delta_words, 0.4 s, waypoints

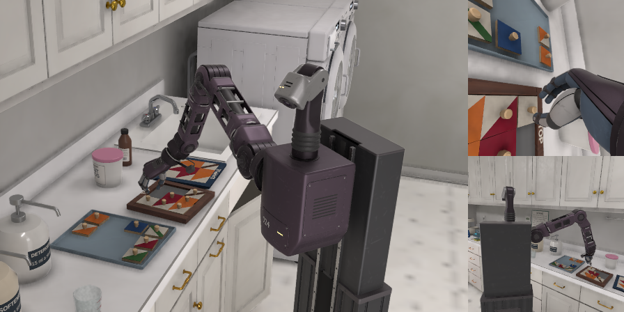R -223 931 1860, -13 93 35, -91 3 -42, 25, tips 12 21 105, 20 58 106, 5 58 105, -9 34 55, -18 32 50. Base. Camera 1865, 2 40 92, 100 -4 0

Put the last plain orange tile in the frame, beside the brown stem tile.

R left 141 down 3 near 80 tipaway 2 ccw 5 tipleft 2 open 1t500500500i500500500m500500500r500500500l501500500 B500500500
